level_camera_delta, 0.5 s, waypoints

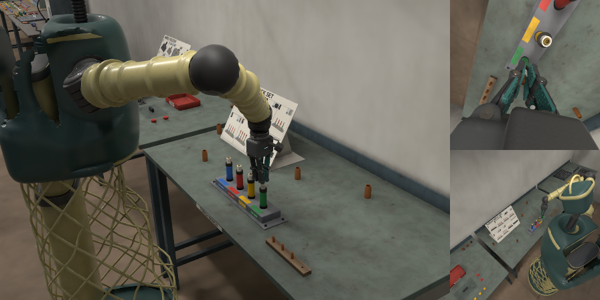R 80 802 1471, 0 100 0, 74 0 68, 8. Base. Camera 957, -2 43 90, 100 5 0

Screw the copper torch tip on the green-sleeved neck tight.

R504500502500547500492 B500500500
